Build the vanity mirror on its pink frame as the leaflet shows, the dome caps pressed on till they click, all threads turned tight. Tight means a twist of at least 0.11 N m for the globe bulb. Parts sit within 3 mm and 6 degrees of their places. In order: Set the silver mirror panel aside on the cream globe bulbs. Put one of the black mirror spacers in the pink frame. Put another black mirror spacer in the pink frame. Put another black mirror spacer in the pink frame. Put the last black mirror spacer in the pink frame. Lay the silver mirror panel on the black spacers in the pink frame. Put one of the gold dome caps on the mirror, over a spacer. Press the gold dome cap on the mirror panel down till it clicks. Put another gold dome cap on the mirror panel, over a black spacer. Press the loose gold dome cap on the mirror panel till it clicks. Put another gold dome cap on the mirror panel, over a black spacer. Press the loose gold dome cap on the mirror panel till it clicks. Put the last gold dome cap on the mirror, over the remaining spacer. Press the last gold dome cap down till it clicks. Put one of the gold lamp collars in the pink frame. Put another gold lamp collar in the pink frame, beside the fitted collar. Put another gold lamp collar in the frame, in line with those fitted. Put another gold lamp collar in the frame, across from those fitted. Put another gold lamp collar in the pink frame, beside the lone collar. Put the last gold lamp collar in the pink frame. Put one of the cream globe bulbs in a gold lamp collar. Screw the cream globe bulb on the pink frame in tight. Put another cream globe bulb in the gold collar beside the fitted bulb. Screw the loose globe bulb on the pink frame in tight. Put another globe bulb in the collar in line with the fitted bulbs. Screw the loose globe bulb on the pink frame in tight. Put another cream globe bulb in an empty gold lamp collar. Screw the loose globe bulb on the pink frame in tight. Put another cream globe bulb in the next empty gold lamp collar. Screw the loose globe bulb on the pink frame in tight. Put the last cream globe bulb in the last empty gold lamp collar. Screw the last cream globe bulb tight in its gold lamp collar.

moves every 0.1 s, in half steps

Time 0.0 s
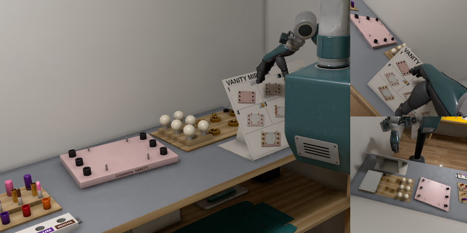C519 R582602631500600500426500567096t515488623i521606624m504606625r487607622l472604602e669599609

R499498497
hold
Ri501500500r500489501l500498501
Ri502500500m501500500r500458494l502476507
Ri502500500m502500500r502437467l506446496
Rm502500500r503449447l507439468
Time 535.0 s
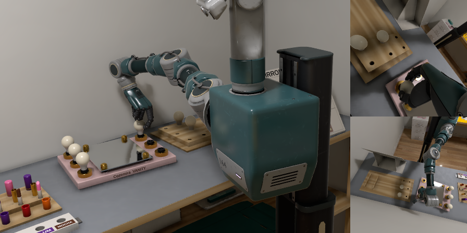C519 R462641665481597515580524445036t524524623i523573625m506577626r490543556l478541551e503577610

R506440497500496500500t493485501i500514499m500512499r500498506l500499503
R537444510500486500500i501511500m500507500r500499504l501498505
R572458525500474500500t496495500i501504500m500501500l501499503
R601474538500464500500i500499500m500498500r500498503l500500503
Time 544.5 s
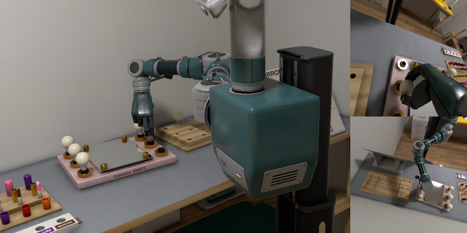C519 R472642644499597525505525403037t515519624i524571625m506572626r490543556l478542551e535582612

R500502496
hold
hold
R498502498500522500500t502518496m500492497
R498502498500548500500t502521496i499492499m500491497
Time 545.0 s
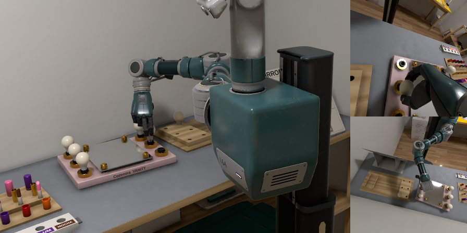C519 R472642644501597526496526403037t515519624i524571625m506571625r490543556l478542551e535582612

R498502498498580500500t502521495i499491498m500490497
R496502498498602500500
R496502500500616500500
R498502500500620500500
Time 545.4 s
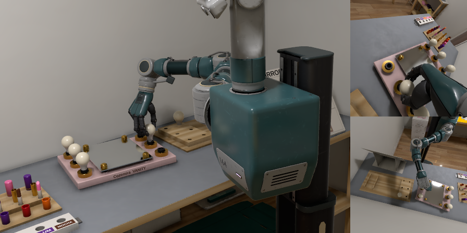C519 R471642644516597520442526422036t514519624i524570625m506571625r490543556l478542551e543582610

R500502500500620500500
R500502502500620500500
R502502502500618500500
R502502500500618502500t505521496
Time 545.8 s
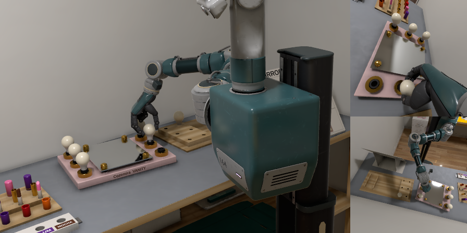C519 R471642644526597500403526499036t513520624i524571625m506572625r490543556l478542551e552577607

R504502500500614502500
R504502500500608500500
R504504498500604500500e485436490
R504504498500604500500
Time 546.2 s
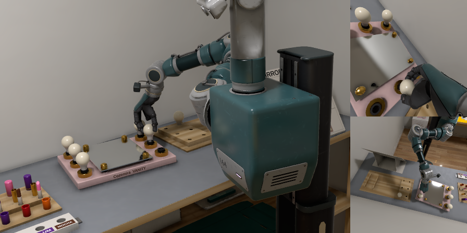C519 R471642644518597483428525565036t515521624i524572625m506573625r490543556l478542551e553564605

R506504497500606500500e466454497
R506504497500610498500
R506504497500614498500t502518496i498488498m499488496
R507504495500616498500
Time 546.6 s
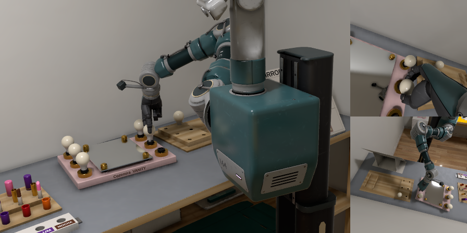C519 R472642644501597475493525596036t516521624i524572625m506572625r490543556l478542551e546555604

R507504495500618498500e445496513
R507504495500618498500
R507504493500618498500
R505502492500620498500
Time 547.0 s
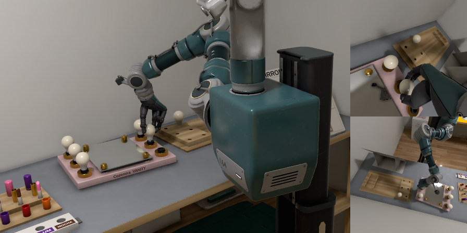C519 R472643644483597482566525571036t517521624i524572625m505571625r490543556l478542551e536554606

R505502492500620498500
R503502490500620498500
R503502490498606498500t499520495m501491497e461528512
R503502492498574498500
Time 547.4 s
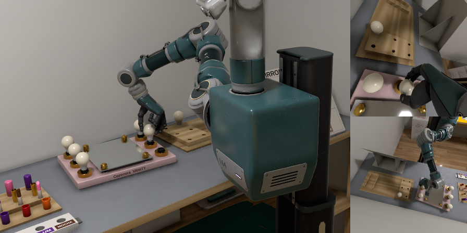C519 R472643644475597499597525506036t516520624i524571625m506571625r490543556l478542551e528557608

R503502494498546498500
R503502494500532498500
R501502494500530498500
R501502494500530498500
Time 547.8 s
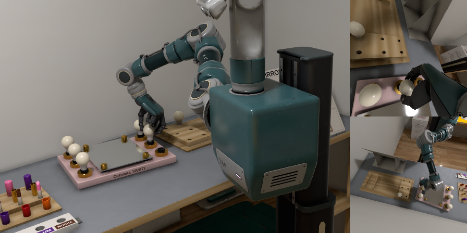C519 R472643644476597505595525483036t515520624i524571625m506571625r490543556l478542551e526559609

R501502494500530500500e474490497
R501502494498530500500e453460485
R501500494498532498500e428440473
R501500494500538498500e413438465
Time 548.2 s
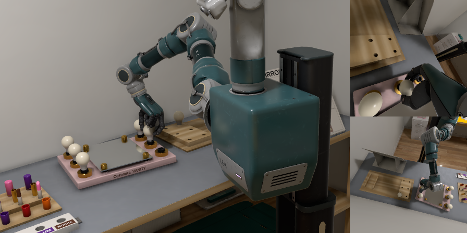C519 R472643644478597510590524463036t515519624i524570625m506571625r490543556l478542551e519551606

R501502494500544500500t502521496i499491498e409450463
R499500494500544500500e415468468
R499500494500528500500
R500502496e474504495
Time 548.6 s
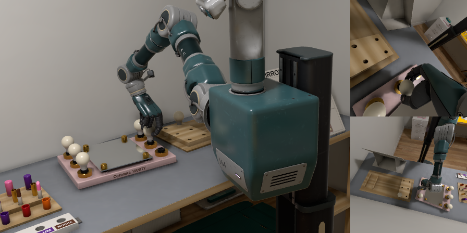C519 R473643644481597516578525442036t515520624i524571625m506571625r490543556l478542551e504542599

hold
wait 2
R500498498t501511498i499495499m500495499
R500496500t500499500i500499500m500499500
R500498500500498500500i500501500m500501500
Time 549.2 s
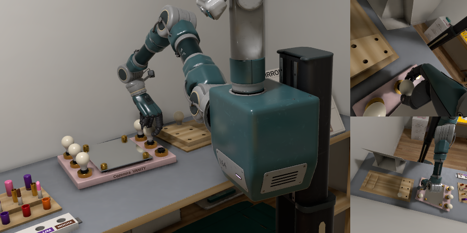C519 R473643644481597515578524442037t515519624i524571626m506572626r490543556l478542551e504542599

R500498500500494500500t500498500i500501500m500501500
R500498500500482500500t500498500i500502500m500502500
R500498500500466500500t500497500i500502500m500502500
R502498502500434500500t500492500i499510499m500509499r500499504l501498502
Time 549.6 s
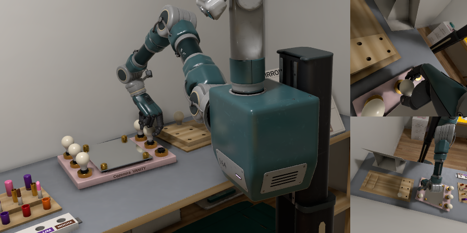C519 R472643644479597512584524452043t515517624i525574626m506575626r490543556l478542551e504542598

R504498502500402500500i499512499m500512499l500499503
R504498502500384500500t500495500i499509499r500498507l501498506
R502498502502382500500i500502500m500503500l500499504
R500498502502384498500m500499500r500501503
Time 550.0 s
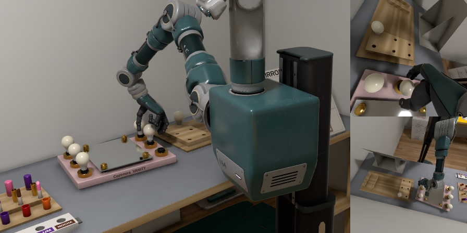C519 R472643644476597497596525512060t515510624i524585625m506586625r490541562l478540555e508537597

R498498502500384498500m500498500r500500502l500500502
R496500502500382500500t500501500r500500502e536486498
R498500502500382500500
R498498500500382500500l501500501
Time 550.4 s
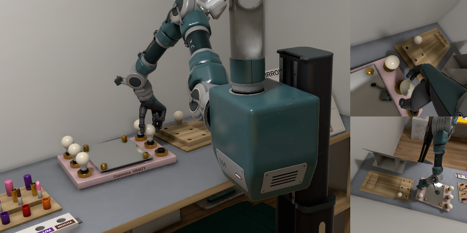C519 R472643644488597478548525584059t515510624i524584625m506584625r490541565l478540558e516533595

R496498498500384500500r500499501
R496498498500386500500l500500501
R496500498502388500500l500499501
R496500496502390500500
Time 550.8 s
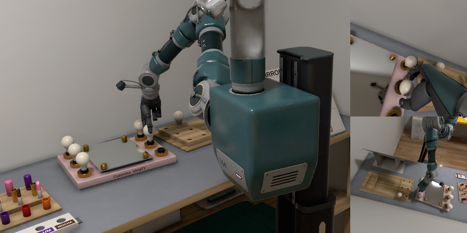C519 R472642644505597475482526595058t515510624i524584625m506584625r490540566l479540559e531537598

R498500496500394500500
R499500494500396500500
R498498496500398500500
R497498494500396500500
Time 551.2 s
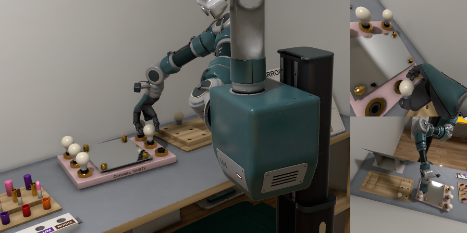C519 R472642644521597487418525551058t515510624i524584625m506584625r490540566l479539559e547553603

R497498492500392500500
R499500492502386500500
R499500492502384500500
R501500492500382500500
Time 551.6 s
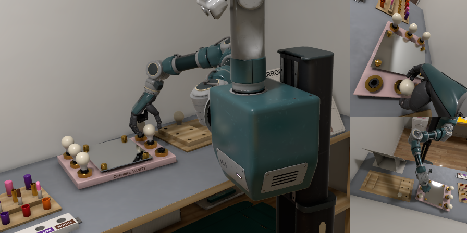C519 R472642644525597505406525479058t515510624i524584625m506584625r490540566l479539559e550571607

R501498492500380500500
R503498494500386500500
R502498496500400500500
R502500496500424498500
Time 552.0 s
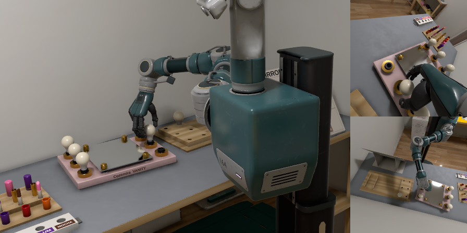C519 R471642644514597521448525418058t515510624i524584625m506584625r490540566l479539559e541578611

R500500496500458498500
hold
R500498498502498500500
hold
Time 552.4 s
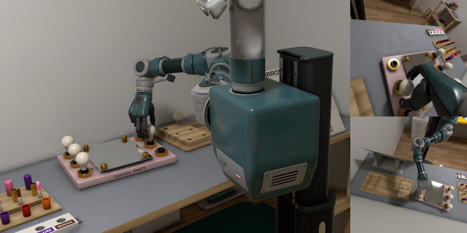C519 R471642644510597523464525410058t515510624i524584625m506584625r490540566l479539559e538578611

hold
Rt500501500i500498500m500499500
Rt500505500i500495500m500495500
Ri500495500
Rt500505500i500495500m500495500
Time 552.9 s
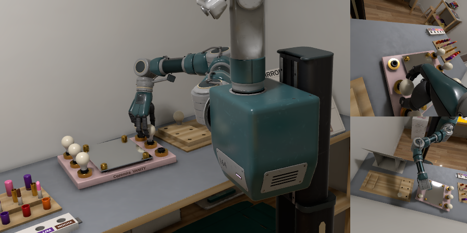C519 R471642644510597523464525410053t515513624i524581625m506581625r490540566l479539559e538578611

Rt500504500i500495500m500495500
Rt500504500i500495500m500495500
Rt500504500i500496500m500496500
Rt500504500i500496500m500496500
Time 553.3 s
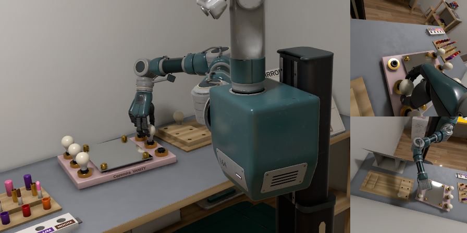C519 R471642644510597523464525410040t515518625i524574625m506574625r490540566l479539559e538578611

Rt500499500i500501500m500495500
Rt500504500i500498500m500499500
Rt501512498i499495499m500496499r500501498l500501498
Rt502520495i499491498m500493497r500500497l501500497
Rt501516497i499493499m500493498r500500497l501501497
R500500498500516500500t501512498m500494498r500500497l501501497
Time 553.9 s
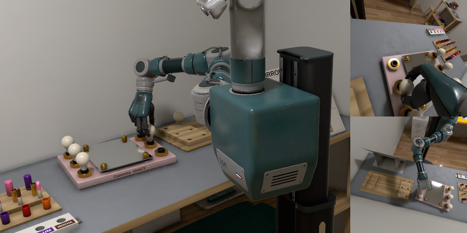C519 R471642644510597523464525410038t515521624i524574625m506573625r490540563l479539556e538578611

R500500498500538500500r500500497
R498500500500572500500r500500497l500500498
R498500502500602500500i499494499r500500497l500500498e537478490
R498500502500620500500t502514497i499493499l500500498
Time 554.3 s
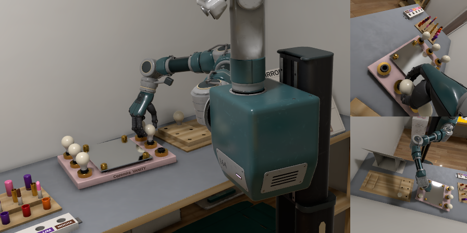C519 R471642644519597517428525435038t515520624i524573625m507573625r490540560l479540554e544576610

R498500502500624500500t502516496m499493498r500501497l500501498
R500500502502622500500t502518496i499491499m499492498l500501498
R500500502502618500500t502518496i499491498
R500500502502612500500m500491498r500501499l500501499
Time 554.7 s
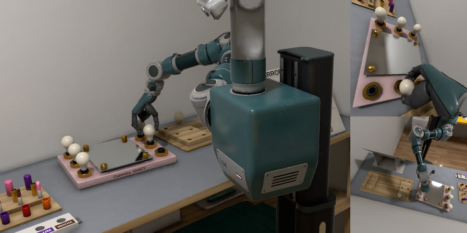C519 R471643644525597495405525520038t515521624i524573625m506573625r490541557l478541551e550564606

R500500502500606500500
R502500502500602500500
R502500502500602500500r499501499
R502500500500602500500
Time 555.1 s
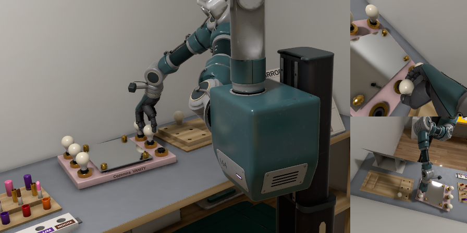C519 R472643644515597480442526577037t516520624i524573625m506573625r490542556l478542551e542546601

R502500500500604500500e406432477
R502500500500610500500
R504500498500616500500
R504500498502622500500
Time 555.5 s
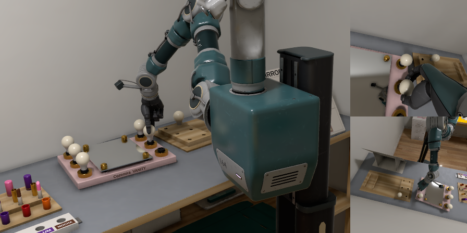C519 R472643644497597475512525596038t515520624i524573625m506572625r490542556l478542551e524534596

R504500498500624500500
R504500496500626500500
R504500496500626500500
R503500494500626500500
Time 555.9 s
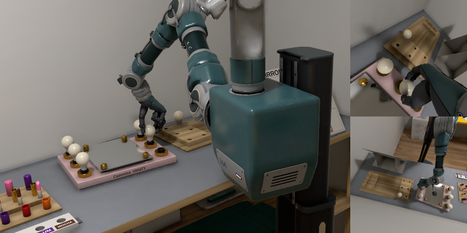C519 R472643644481597485575524562038t514520624i523573625m506572625r490542556l478542551e511535596

R503500494498628502500
R501500494498628502500
R501500494498620500500
R499500494500604500500e475530512
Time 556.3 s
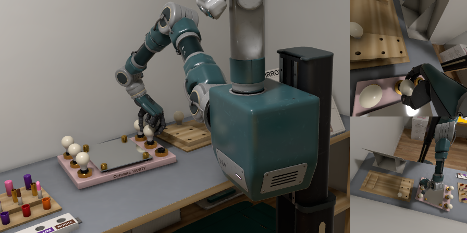C519 R473643644477597505596524483037t513520624i523573625m506573625r490542556l478542551e505540598

R499500494500578502500
R498500496498542502500
R500498498498516502500
hold
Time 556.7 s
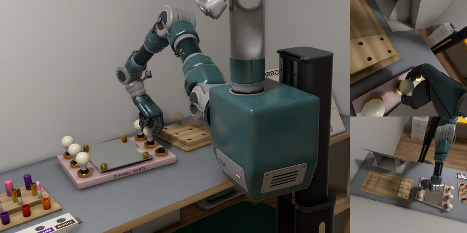C519 R473643644481597513583524450038t514520624i523573625m506573625r490542556l478542551e503542599

hold
R500500498500498502500t504516497i499493499m500493498r500501500
Rt501507499i500497500m500497499
Rt500499500i500501500m500501500r500499500
R500498500498494502500i500501500m500501500r500499500
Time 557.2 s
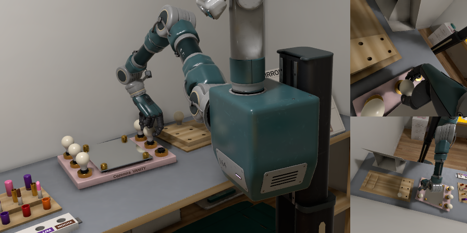C519 R473643644480597514584524451039t514519624i524574625m506573625r490543556l478542551e503542599

R500498500498482502500t500498500i500502500m500502500
R500498500500464500500t500498500i500502500m500502500
R502498500500434500500t500495500i500504500m500505500
R502498500500404500500t501492500i500507500m500508500r500498503l500500503
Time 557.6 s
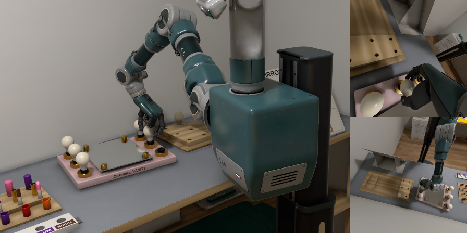C519 R472643645477597507593524473045t514516624i524577625m506577625r490542556l478542551e504541598

R502498502500388500500t501494500r500499506l501498505
R500498502500384500500i500504500r500499505l500499503
R500500502500384500500i500502500l501498504
R498500502500384500500r500500502l500499504
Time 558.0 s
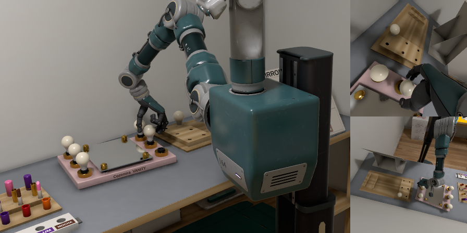C519 R472643644479597487584524548057t514511624i524583625m506583625r490540562l478540555e510536596

R498498502500384500500r500500502l501499503e539486496
R498498500502384500500r500500502l500500502
R496498500502386500500r500500502
R496498498500386500500r500500502
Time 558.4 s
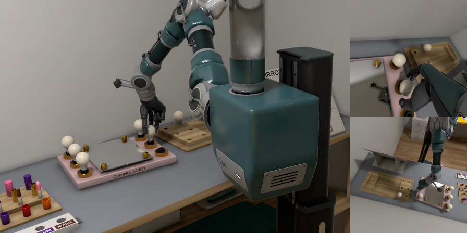C519 R472643644495597476523525594058t514510624i524583625m506583625r490540564l478539559e520533596

R496498498500388500500r500500502
R498500498500392500500
R496500496500396500500
R496500496500398500500
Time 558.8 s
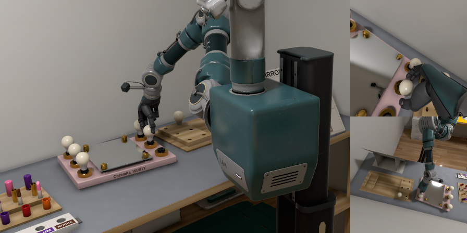C519 R472643644513597478451526584058t514510624i524583625m506583625r490540566l478539559e536541600

R499500494500398500500
R499498494500398500500
R499498494500396500500
R497498494502392500500
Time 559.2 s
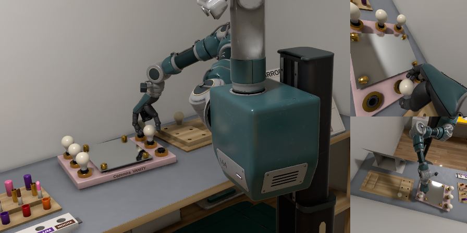C519 R472643644524597491409526532058t514510624i524583625m506583625r490540566l478539559e549559605

R497500492502386500500
R499500492500382500500
R501500492500382500500
R503498494500384500500
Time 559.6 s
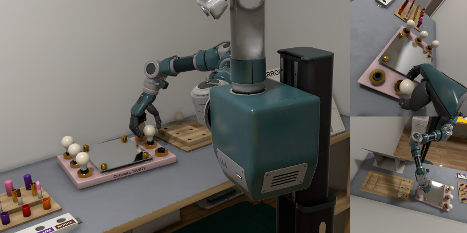C519 R471643644523597511414525456058t514510624i524583625m506583625r490540566l478539559e547574609

R503498494500388500500
R503498494500402500500
R500500496500424500500
R502498496502458498500
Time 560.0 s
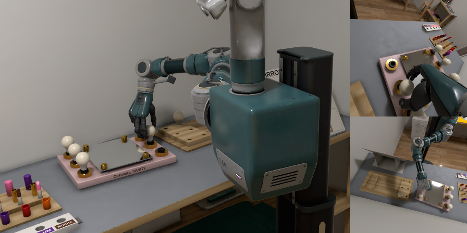C519 R471643644510597522460525412058t514510624i524583625m506583625r490540566l478539559e539578611

R500498498
hold
R500500498
hold
hold
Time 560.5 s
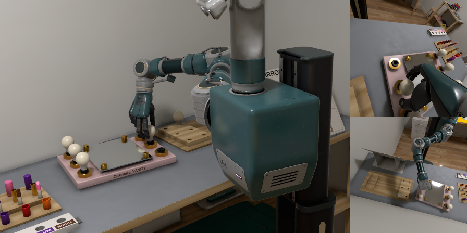C519 R471643644510597524466526409058t514510624i524583625m506583625r490540566l478539559e538578611

Rt501505500i500496500m500496500
Rt501506500i500495500m500495500
Ri500495500
Rt500504500i500495500m500495500
Rt500504500i500495500m500495500
